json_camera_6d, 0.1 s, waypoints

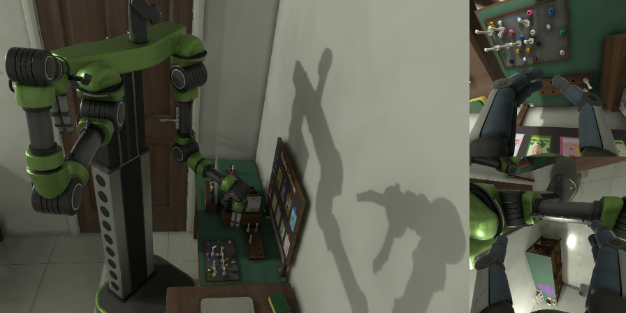R -438 -136 1008, -7 50 86, 4 87 -50, 126, tips 0 -75 146, 12 74 147, -12 74 147. L 5 318 1802, -12 89 44, 15 -42 90, 13, tips 0 16 146, 12 -15 146, -12 -15 147. Base. Camera 2165, 9 -82 -56
{"right": {"position": [-0.438, -0.136, 1.008], "rotation": [0.997, 0.004, 0.078, 0.036, 0.865, -0.500], "gripper": 0.126, "thumb": [0.000, -0.075, 0.146], "index": [0.012, 0.074, 0.147], "middle": [-0.012, 0.074, 0.147]}, "left": {"position": [0.005, 0.318, 1.802], "rotation": [-0.981, -0.174, 0.080, 0.148, -0.420, 0.896], "gripper": 0.013, "thumb": [0.000, 0.016, 0.146], "index": [0.012, -0.015, 0.146], "middle": [-0.012, -0.015, 0.147]}, "base": [0.000, 0.000, 0.000]}

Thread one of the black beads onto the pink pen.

{"right": {"position": [-0.438, -0.135, 1.007], "rotation": [0.997, 0.004, 0.083, 0.038, 0.864, -0.502], "gripper": 0.126, "thumb": [0.000, -0.075, 0.146], "index": [0.012, 0.074, 0.147], "middle": [-0.012, 0.074, 0.147]}, "left": {"position": [-0.001, 0.408, 1.789], "rotation": [-0.987, -0.128, 0.092, 0.144, -0.493, 0.858], "gripper": 0.013, "thumb": [0.000, 0.016, 0.146], "index": [0.012, -0.015, 0.147], "middle": [-0.012, -0.015, 0.146]}, "base": [0.000, 0.000, 0.000]}
